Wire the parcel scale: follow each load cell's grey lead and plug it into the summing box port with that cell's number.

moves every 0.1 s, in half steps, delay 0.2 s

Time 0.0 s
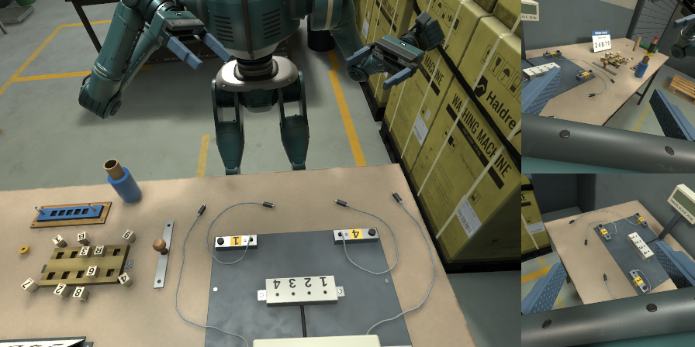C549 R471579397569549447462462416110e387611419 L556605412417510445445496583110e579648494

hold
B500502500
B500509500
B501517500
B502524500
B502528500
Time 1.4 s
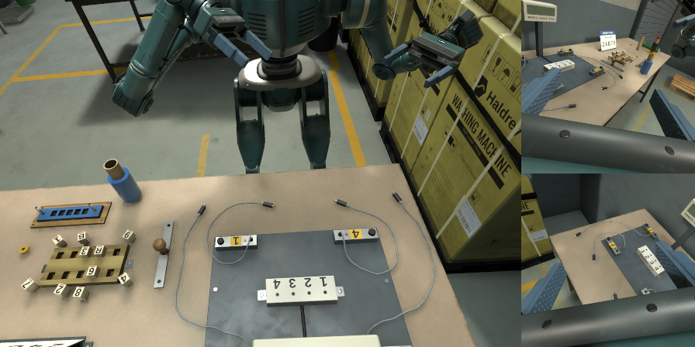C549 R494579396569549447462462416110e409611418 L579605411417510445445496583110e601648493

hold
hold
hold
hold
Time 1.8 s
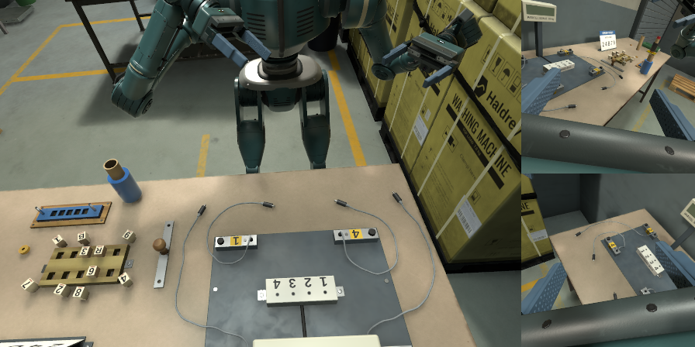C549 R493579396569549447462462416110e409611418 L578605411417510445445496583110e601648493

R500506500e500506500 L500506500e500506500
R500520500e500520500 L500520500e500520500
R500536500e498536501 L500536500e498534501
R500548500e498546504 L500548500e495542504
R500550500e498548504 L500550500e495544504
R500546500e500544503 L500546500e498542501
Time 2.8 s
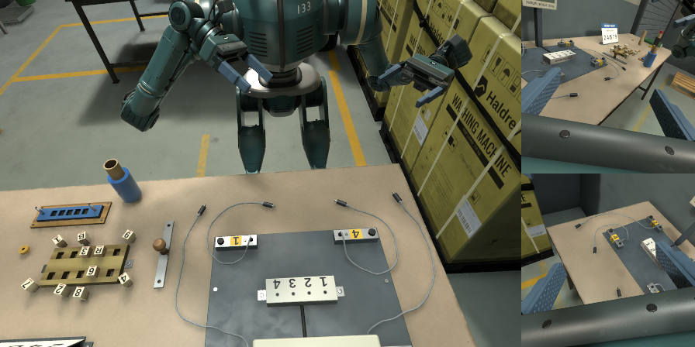C549 R494595396569549447462462416110e408627419 L578620411417510445445496583110e600664493

hold
R500502500
hold
R499502498500500500460 L500502500500500500460
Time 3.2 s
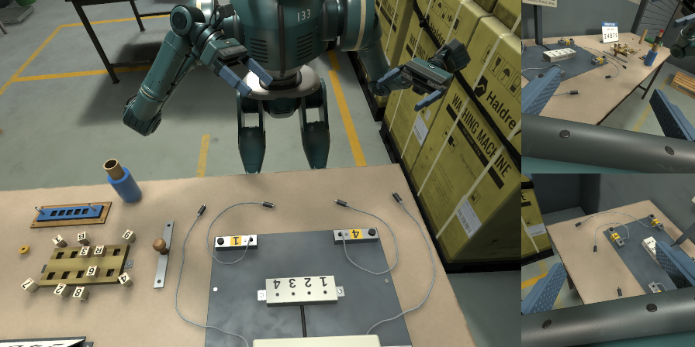C549 R494596396569549447462462416110e409627418 L578621411417510445445496583110e601665493

R492508494509502498460 L499504493509502498460
R483516488519504498460 L499510483520504496460
R478522482529506497460 L498514476527506496460
R474526480533508496460 L497516474532506495460
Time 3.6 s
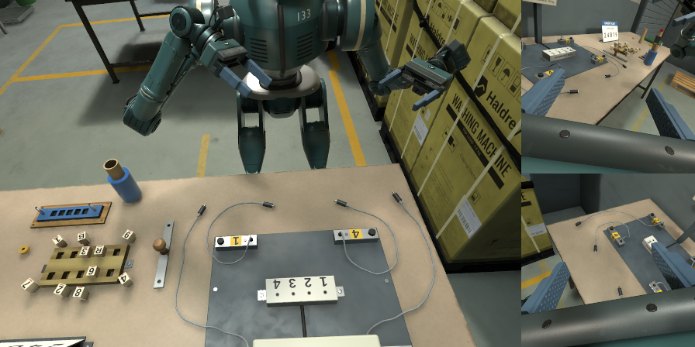C549 R492597395569551449461467414092e408628419 L578622410416513447445493584091e605663492

R471530477534510498460 L497518471535506495460
R469530478536510499460 L497518471536506494460
R469528478536510499466 L500518472535504492467
R469530478534512501500 L500518472535502492500
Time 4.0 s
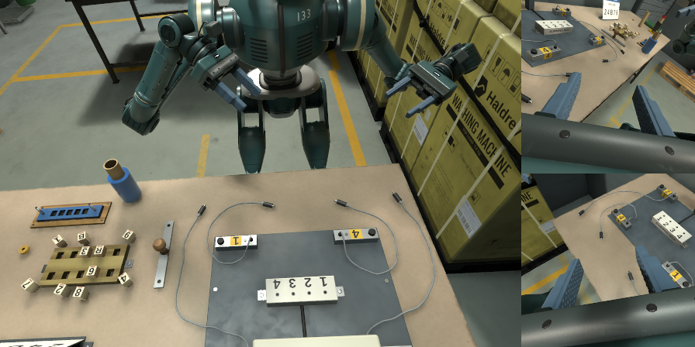C549 R486603390567561459455490411056e405630422 L577626404415529456449474582055e618655486

R471530477534514501500 L498518473536502491500
R471530477535514502500 L498518473535500489500
R469532478534514503500e485488507 L500518472534500488500
R469532478532514505500e478480508 L500518472534500488500e532448453
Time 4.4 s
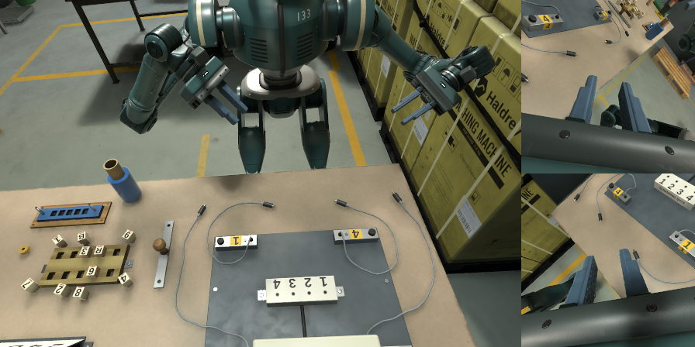C549 R480610385564571471447514416026e404630423 L577630398416545468448455573027e628643478

R469530478532516505500e481478505 L498518473534498488500e525452451
R469530478533516506500e483474504 L500520472534496488500e519454451
R468530480532516507500e488478502 L503518472534494485500e509462448
R469530481532516507500e490480500 L501518473533494483500
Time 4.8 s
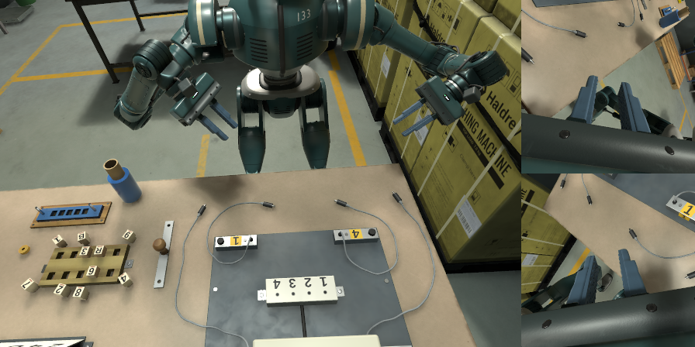C549 R473616380559579483437532429026e399625425 L577634391422559482443443559027e634632467

R471532480530518509500e490474498 L501520473533494483500
R471532480530518512500e496478493 L501520473531494485500
R471532480530518512500e498476491 L503520475530494483500
R472534482530518512500e498478494 L501520473530492480500
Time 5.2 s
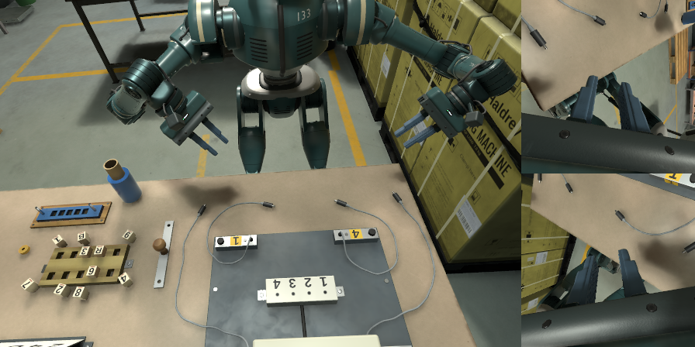C549 R466623376552585496427543447026e398620424 L578638385430571496433437540027e633628453

R470534483529518513500e499474493 L501518473529492479500e480480441
R472534482527518514500e504476489 L500520474529492479500e485470447
R472534482527520514500e505476488 L503520475528490477500e485468450
R473534483528520516500e507472486 L503520475526490478500e484464451
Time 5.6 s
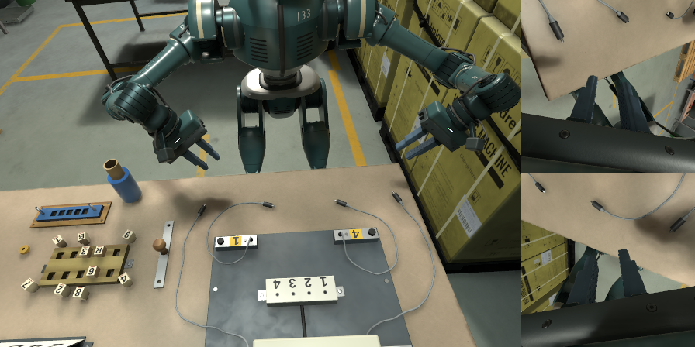C549 R460631372545589510417545468026e398614422 L578642379441580510422441521027e628625440

R473536483525520518500e510472484 L503522475525490477500e480466454
R475536485525520518500e514476483 L503522475525490477500e475466451
R475538485525520518500e518480480 L502522477525490474500e472466453
R476538486524518519500e522482479 L502522477524490473500e469468456
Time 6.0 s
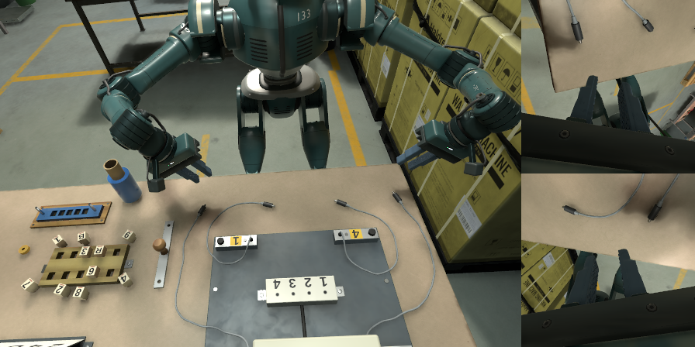C549 R454639368536591523408539491026e400609418 L579647374455586524412453504027e624617430

R477538488522518521500e523484478 L502524477523490474500e465470457
R481538490521518522500e528486477 L504526479520490474500e463474458
R482538491519518520500e528488477 L503524482518490475500e462478464
R486534493516516520500 L503522485515492477500e463480468
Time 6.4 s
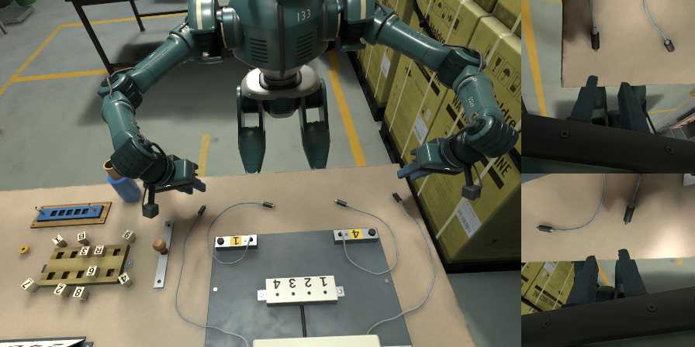C549 R449647365527590535404524511026e406605413 L580652369470588537405472489027e616610420

R489530496514512517500 L503520487512494480500e467482473
R493528498513510515500e524502485 L504518492510494481500e471484477
R493524498510510512500e520496486 L501516494507494484500e477492485
R496516498506508511500e515494490 L500512497505496488500e483494488
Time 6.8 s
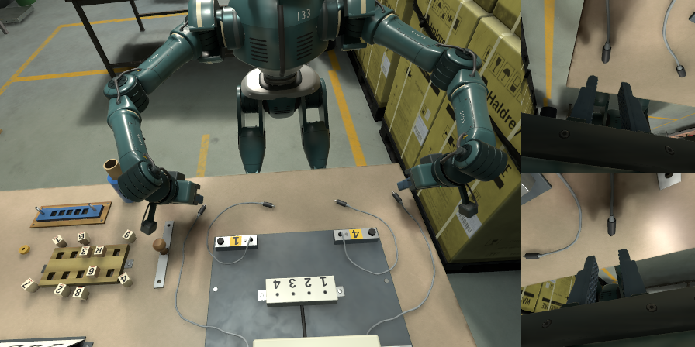C549 R446655364518588544403508524026e412605410 L581656366483587545402491481027e608606413

R497516500504504507500 L502512499504498492500e488494492
R500516500 L502514499502498496500e492498494
R500512500 L499510498e496500498
Le497500497
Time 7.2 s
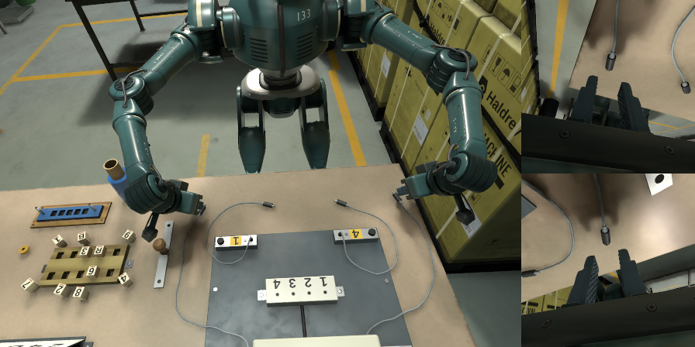C549 R445659363515587548404500529026e414605408 L581659365489587549402500478027e605605411

hold
hold
R506508513500508500500 L497512515500498500500
R512518524501514502500 L494524528500494500500
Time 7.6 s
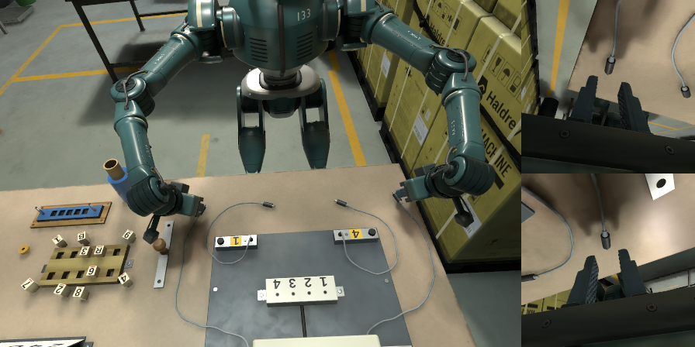C549 R445660363515587548404500529026e414605408 L581660365489587549403500478027e605605411

R511524522500516500500 L493528526500494500500
R508526516502514499500 L494530518501494502500
R505526512502508499500 L496530511
R504526507 L499524506
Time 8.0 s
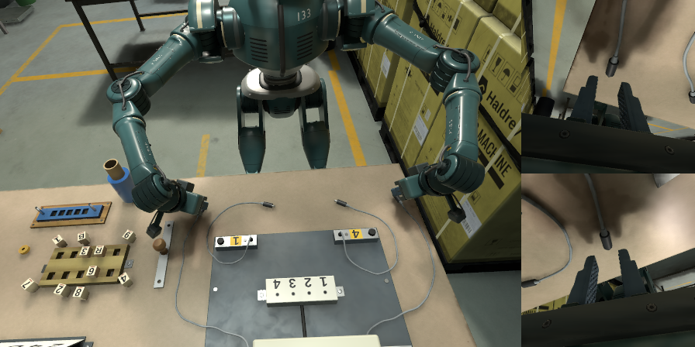C549 R448665368519587546408500539026e409608411 L579666370487587548404500474027e610608415

R501520504 L500518503
R501514502 L498512501
R500508500 L500506500
L500502500
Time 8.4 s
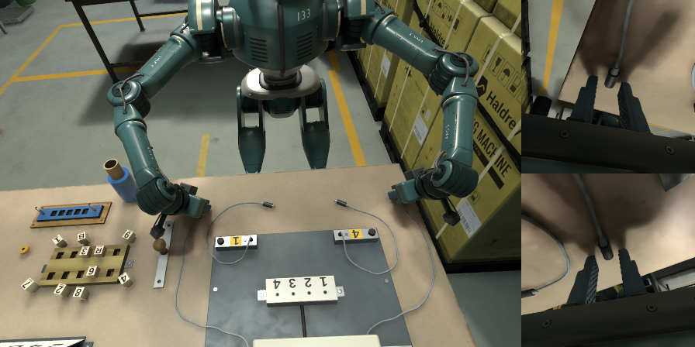C549 R448669369520586546408500540026e409610412 L579670371486586548404500473027e610610415

hold
hold
R496502493 L504500489
R494504487 L506500479499500498500
R495508491 L507498476
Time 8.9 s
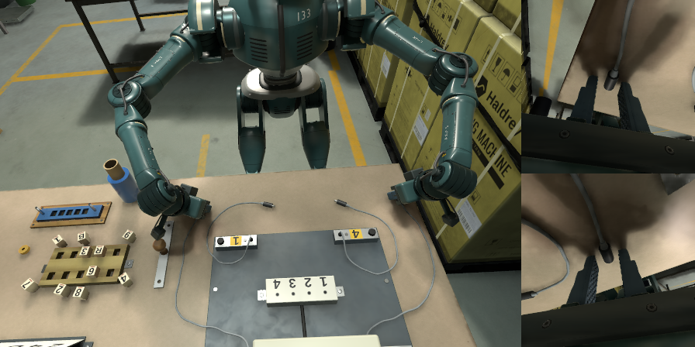C549 R448670369520586546408500540026e409610412 L579671371486586548404500473027e609611414

R496508495 L506498482
L504498489
R499504498498502501500 L501498492
L501498494
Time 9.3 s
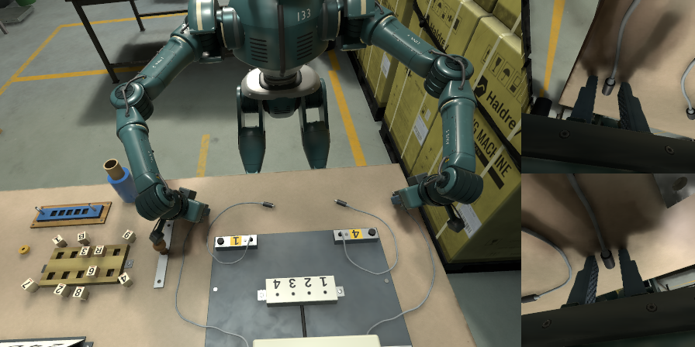C549 R447671367520586546408500540026e411611411 L581670366487587548404500473027e605610412

hold
hold
L500502500
L500504500
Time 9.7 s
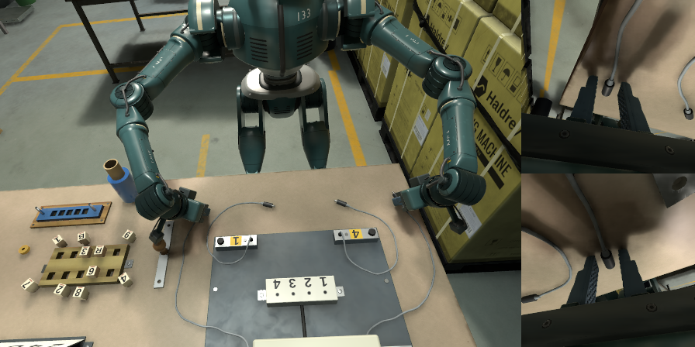C549 R447671367520586546408500540026e410611411 L581670366487587548404500473027e605610412

hold
hold
hold
L499504498
hold
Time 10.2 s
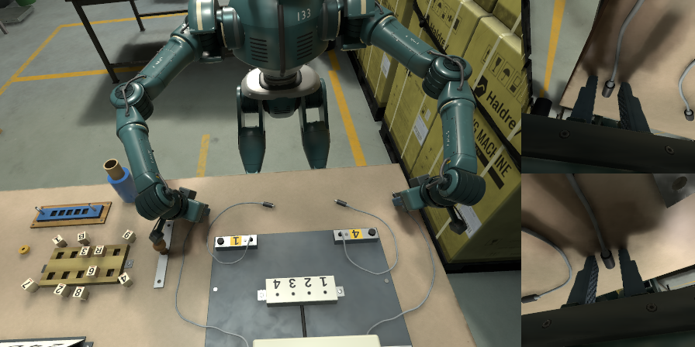C549 R447671367521586546408500540026e410611411 L581670366487587548404500473027e605610412

L500504500
hold
hold
hold
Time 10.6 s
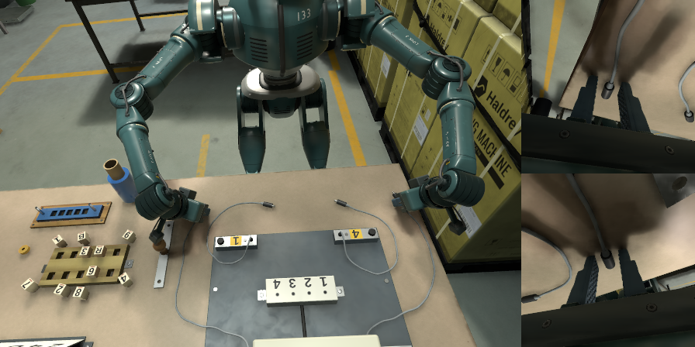C549 R447671367521586546408500540026e410611411 L581671366487587548404500473027e605611412

L499502498
hold
L500502500
L500502500
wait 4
L499502498
hold
hold
R499502496 L496502508
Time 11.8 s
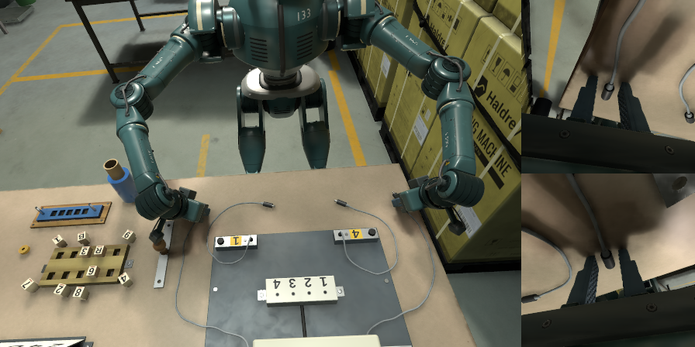C549 R447671367521586546408500540026e410611411 L581671366487587548404500473027e604611412

R498500494 L494502518
L497502515
L498502507
hold
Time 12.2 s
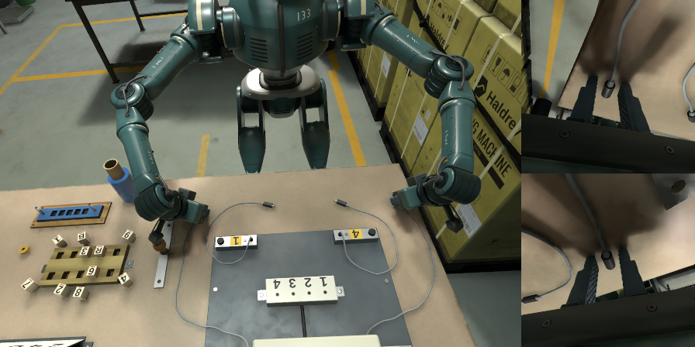C549 R447671366520586546408500540026e411611411 L580671368487587548404500473027e607611413

R500500500500500500474 L500502503503500500473
hold
L498502501
hold
